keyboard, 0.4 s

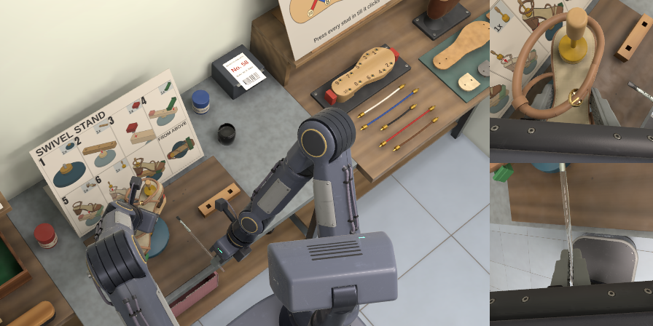R -2 1683 633, -40 90 -16, 64 40 65, 4. L -192 1663 750, 17 87 47, 94 0 -35, 51. Base. Camera 2590, 4 88 48, 100 -4 0

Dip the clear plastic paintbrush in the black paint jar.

R> a4 f2 w1 i1 l1 x4 L> x17
